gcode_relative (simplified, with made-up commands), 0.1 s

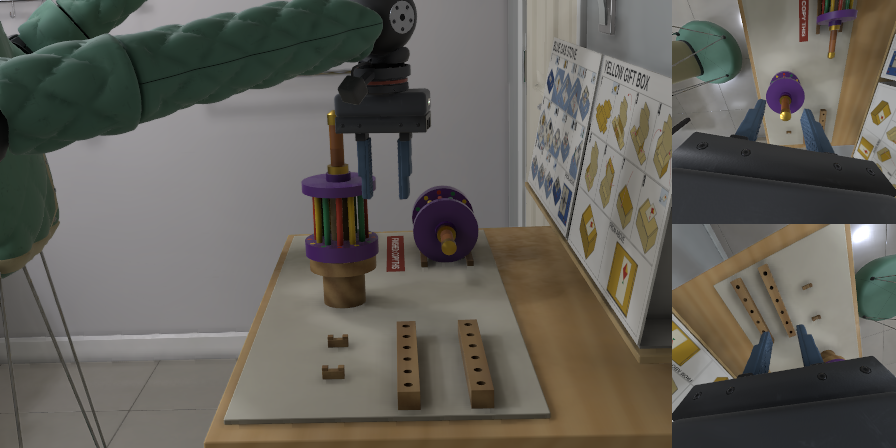R 739 -483 259, 0 0 -100, -96 26 0, 35. L 696 -127 402, 0 0 -100, 92 -40 0, 50. Camera 646 -1591 509, 2 97 -26, 100 -4 -5

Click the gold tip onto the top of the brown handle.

M2
